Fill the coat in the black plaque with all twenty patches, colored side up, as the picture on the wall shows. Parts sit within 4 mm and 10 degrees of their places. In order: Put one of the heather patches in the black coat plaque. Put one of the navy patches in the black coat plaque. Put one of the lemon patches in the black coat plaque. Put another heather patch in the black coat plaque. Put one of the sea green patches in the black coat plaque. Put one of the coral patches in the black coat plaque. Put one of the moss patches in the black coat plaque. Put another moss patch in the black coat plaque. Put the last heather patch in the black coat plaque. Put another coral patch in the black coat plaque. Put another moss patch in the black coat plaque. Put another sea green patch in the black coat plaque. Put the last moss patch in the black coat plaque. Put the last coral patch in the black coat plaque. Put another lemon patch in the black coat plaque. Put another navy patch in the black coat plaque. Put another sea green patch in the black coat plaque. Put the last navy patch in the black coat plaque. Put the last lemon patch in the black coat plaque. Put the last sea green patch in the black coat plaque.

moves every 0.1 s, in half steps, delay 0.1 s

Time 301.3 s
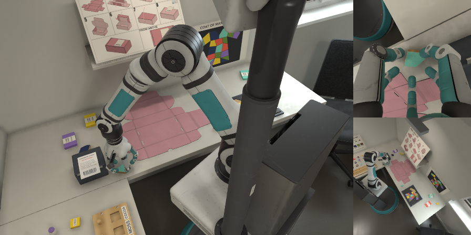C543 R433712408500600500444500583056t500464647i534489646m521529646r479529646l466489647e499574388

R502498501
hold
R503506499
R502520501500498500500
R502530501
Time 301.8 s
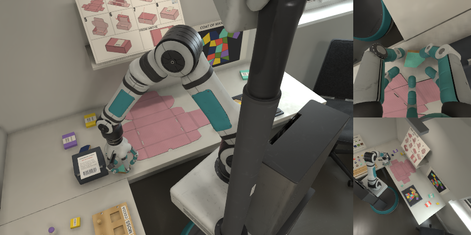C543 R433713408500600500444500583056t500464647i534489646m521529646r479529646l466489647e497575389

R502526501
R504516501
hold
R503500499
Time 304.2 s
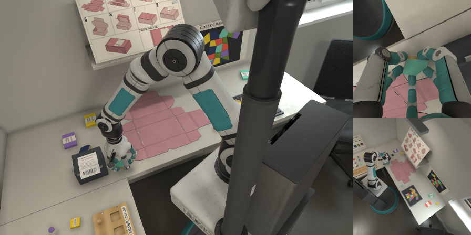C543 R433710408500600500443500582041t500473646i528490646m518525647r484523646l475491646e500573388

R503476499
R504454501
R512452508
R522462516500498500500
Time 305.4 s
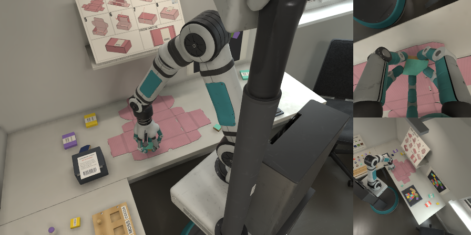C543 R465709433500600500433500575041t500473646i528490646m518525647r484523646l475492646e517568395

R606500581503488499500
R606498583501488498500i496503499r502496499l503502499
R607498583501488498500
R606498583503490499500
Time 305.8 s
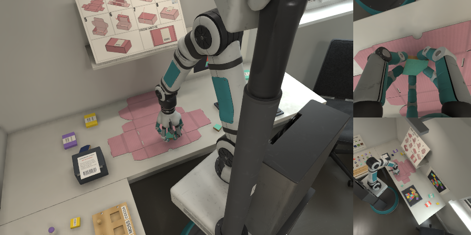C543 R487710451499600499427500568041t500473646i528491647m518525647r484523647l475492647e525567401

R606500583503490499500
R606498583501488498500
R606498583501488498500
R606498583503488499500
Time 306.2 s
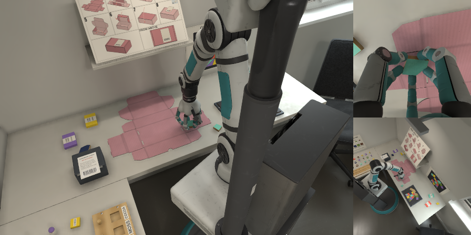C543 R510710469499600499422500562041t500473646i528491647m518525647r484523647l475492647e532569409

R606498583503488499500
R606498583501488498500
R606500583501488498500
R606500583501488498500
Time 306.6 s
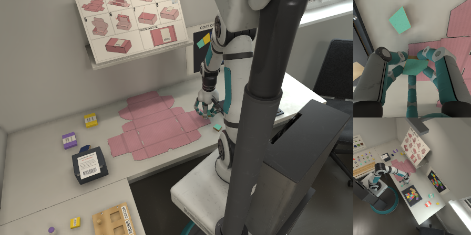C543 R532710486499600499416499555041t500473646i528491647m518525647r484523647l475492647e540573419

R606498583501488496500
R604498582503488499500
R604498582503488499500
R601498579501490498500
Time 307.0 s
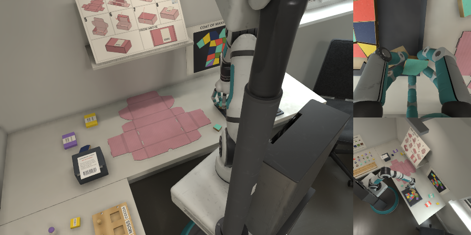C543 R554710504499600500412499547041t500473646i528491647m518525647r484523647l475492647e549581430

R589498569501490498500
R572498557503492499500
R548502539503494499500
R529506520
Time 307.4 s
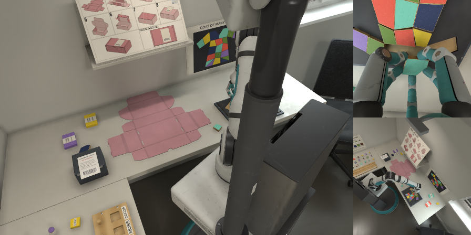C543 R572710518500600500409500541041t500473646i528491647m518525647r484523647l475492647e556589438

R514510509
R504514501
R501512498
R499508497t500502499l502502499
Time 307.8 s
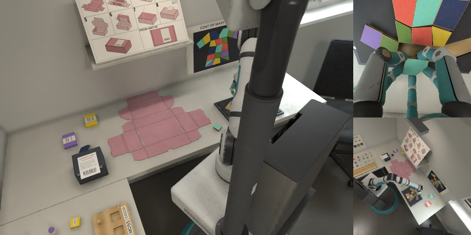C543 R575713520500600500408500540041t500473646i528491647m518525647r484523647l475492647e557591440

Rt500501499i499501499m499498499r501499499l501501499
R499500497t500499500i501500500m500501500r500501500l499500500
hold
Rt500499500i501500500m501501500r499501500l499500500
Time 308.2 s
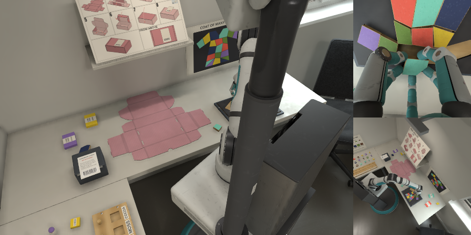C543 R575714520500600500408500540043t500472646i529490647m518526647r483524647l474491647e557591440

Rt500499500i501500500l499500500
Rt500497500i503499500m502502500r498502500l497499500
Rt500493500i506498500m504504500r496505500l492498500
Ri505499500
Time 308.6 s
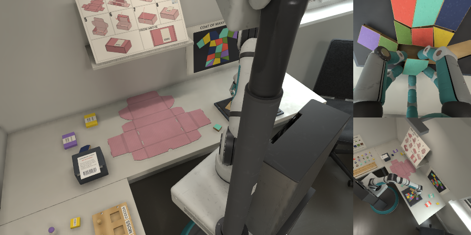C543 R575714520500600500408500540047t500470646i531490647m519528647r482525647l473491647e557591440

Ri502499500m502502500
hold
hold
hold
hold
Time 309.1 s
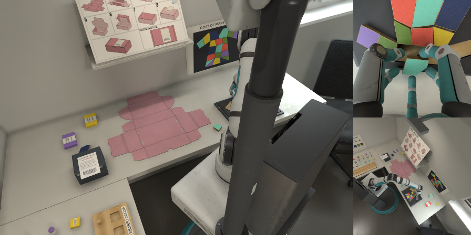C543 R575714520500600500408500540056t500465646i534489647m522530647r479529647l466489647e557591440

Rm499499500
R497498497
hold
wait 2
R499496496497500495500
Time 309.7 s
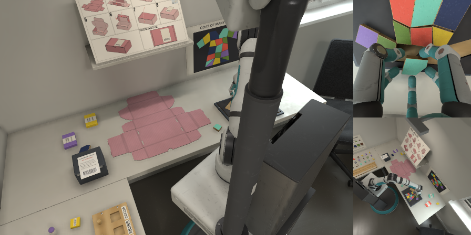C543 R575714520500600500408500540056t500465646i534489647m521529647r479529647l466489647e556591440

R499492497494500485500
R499488497490504478500
R499488497490512478500
R501492496491520482500
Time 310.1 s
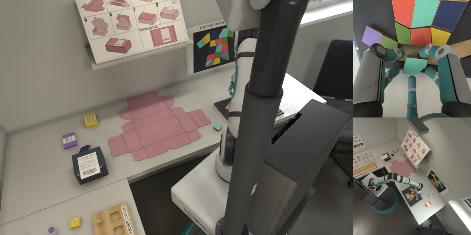C543 R575712520513599494411514544056t500465646i534489647m521529647r479529647l466489647e553592441

R501496496493526489500
R504498495497522495500
R507498492499512497500
R509498490
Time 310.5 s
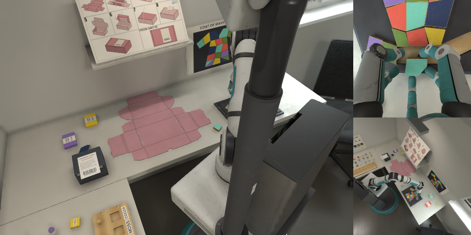C543 R576712519517598488419521555056t500465646i534489647m521529647r479529647l466489647e552594443

R509498492
R509498492
R511498491
R511498491
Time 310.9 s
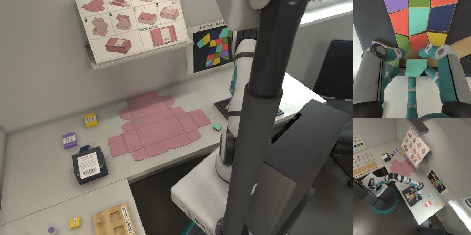C543 R578712518517598488419521556056t500465646i534489647m521529647r479529647l466489647e553593442

R509496492
R509496492
R509498490
R509498490
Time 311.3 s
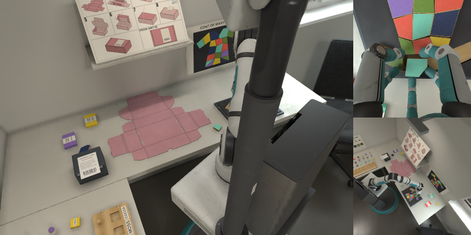C543 R580712516517598488419521555056t500465646i534489647m521529647r479529647l466489647e554593442

R511496493
R510496495
R506498494
hold
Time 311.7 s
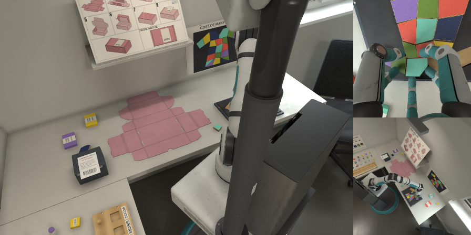C543 R582712516517598488419521555056t500465646i534489647m521529647r479529647l466489647e555592441

hold
R497498501
R495498503
hold
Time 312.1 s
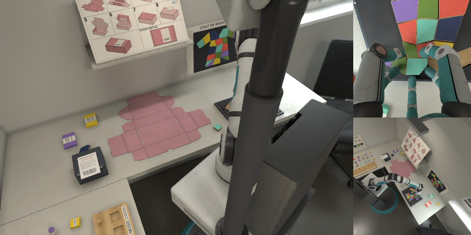C543 R582712516517598488419521555056t500465646i534489647m521529647r479529647l466489647e555592441

hold
R499496497
R499486497
R497478497
R488478492
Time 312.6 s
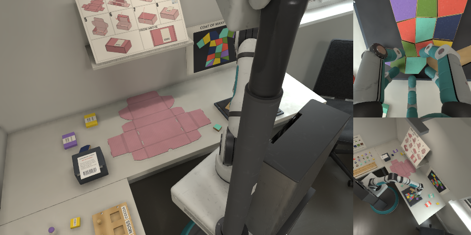C543 R581711516517598488419521555056t500465646i534489647m521529647r479529647l466489647e554591440

R474486483501498503500
R447492474501496503500
R423496465501494503500
R398496458501494503500
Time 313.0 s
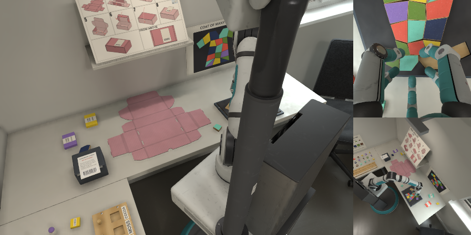C543 R573708512516598489418520554056t500465646i534489647m521529647r479529647l466489647e550586436

R382498455501492504500
R374498455501492504500
R372498454501492504500
R372498454501492504500
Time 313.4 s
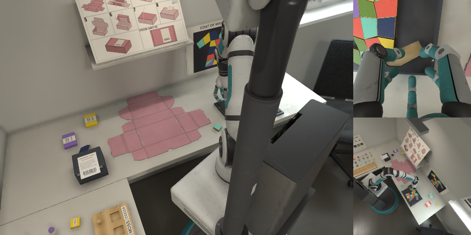C543 R547708503515598491415517549056t500465646i534489647m521529647r479529647l466489647e539580430

R374498455500492506500
R374498453500490506500
R374498453501490504500
R376498449501492504500
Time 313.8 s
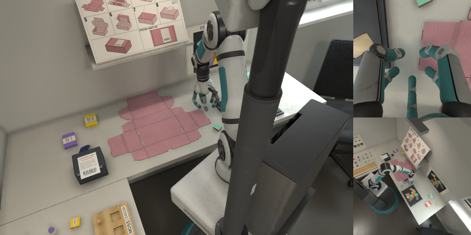C543 R520708493512599492411514543056t500465646i534489647m521529647r479529647l466489647e529577424

R376498449500492506500
R376498447500492506500
R376498449501492504500
R376498449501492504500
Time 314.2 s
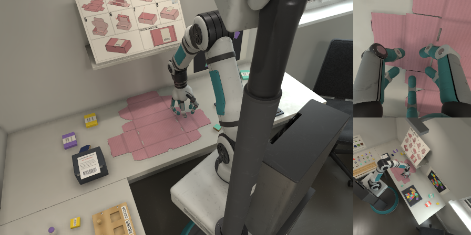C543 R492708482510599494408512538056t500465646i534489647m521529647r479529647l466489647e518577419

R375500451500492506500
R377500452500492506500
R376498453503490505500
R373498457503490505500
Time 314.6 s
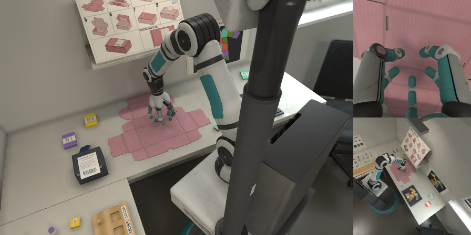C543 R465708472508600495406509532056t500465646i534489647m521529647r479529647l466489647e507579415

R373498459500492506500
R374498461500492506500
R373498463501492504500
R374498461501492504500
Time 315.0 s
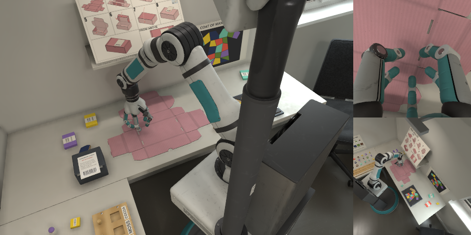C543 R437708463506600497404506526056t500465646i534489647m521529647r479529647l466489647e495585413

R374498459503490505500
R375498457503490505500
R378498454501492504500
R380498448500492506500
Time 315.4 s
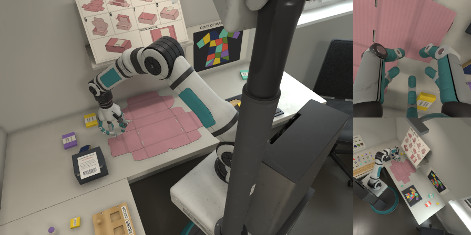C543 R409708454504600499402504519056t500465646i534489647m521529647r479529647l466489647e481595410

R386498444502492507500
R402500445503492505500
R423504452501494503500
R450512467501496503500
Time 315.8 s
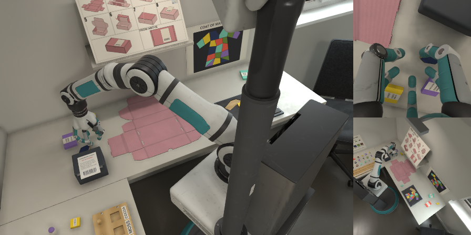C543 R386709442501600500401501513056t500465646i534489647m521529647r479529647l466489647e471607405

R471520480
R489514490
hold
hold
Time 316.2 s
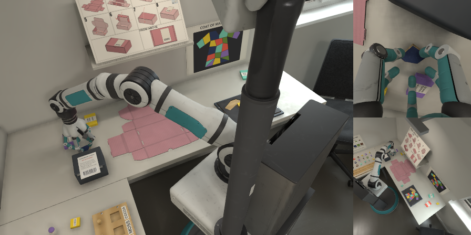C543 R379712438501600500401501512056t500465646i534489647m521529647r479529647l466489647e468611404

hold
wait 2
R504498501
R505498504
hold
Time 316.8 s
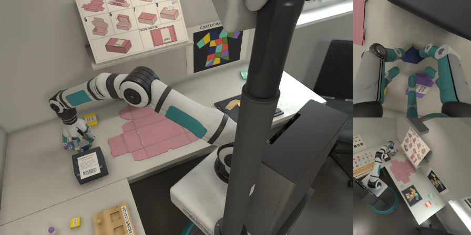C543 R380712438500600500401500512056t500465646i534489647m521529647r479529647l466489647e468610404

R504496501
hold
hold
R504506495499498502500
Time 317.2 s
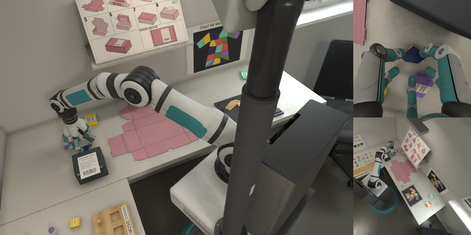C543 R380712438500600500401500512056t500465646i534489647m521529647r479529647l466489647e468610404

R504512493
R504516493
R506518496
R505518497
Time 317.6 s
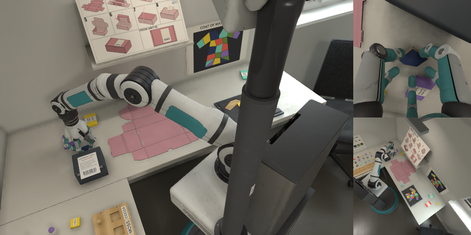C543 R380715437500600500401500512056t500465646i534489647m521529647r479529647l466489647e468611404

R503514499500500500500
hold
R502500501
Rt500501501i498501500m499498500r501498500l502500500
